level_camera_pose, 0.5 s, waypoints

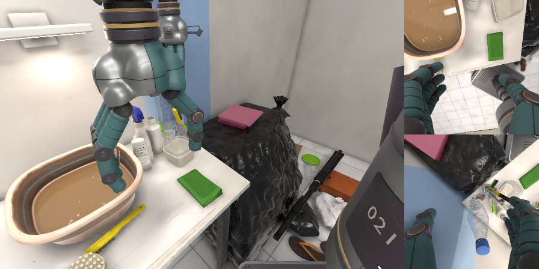R -122 237 836, 0 100 0, -2 0 -100, 202, tips 0 -119 232, 37 116 235, 0 116 235, -37 116 235. L -111 265 332, -1 100 -1, 87 1 50, 159, tips 0 95 233, 37 -92 235, 0 -92 235, -37 -92 235. Camera 519, -2 54 84, 100 4 0
R470559459500600500498500400202t500500500i500500500m500500500r500500500 L472566333499600499587501550159t500500500i500500500m500500500r500500500

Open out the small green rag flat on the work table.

R469559459500600500498500400202 L481569339499600499598501517144t500490499i500507500m500507500r500507500
